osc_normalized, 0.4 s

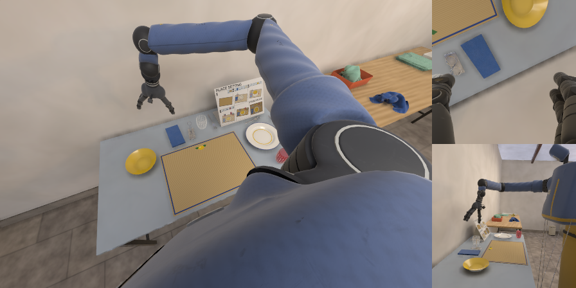R 838 -140 339, 25 13 -96, 59 76 26, 152, tips 0 -92 177, 15 90 178, -15 90 178. Base. Head -36 55. Camera 118 -45 908, 46 -33 -82, -58 -81 0

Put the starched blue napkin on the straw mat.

[-0.155, -0.230, -0.289, -0.192, -0.395, 0.500, -1.00, 0.000, 0.000, 0.000, 0.000, 0.000, 0.000, 0.000, 0.000, 0.000, 0.001, 0.000, 0.001, 0.000, 0.000]
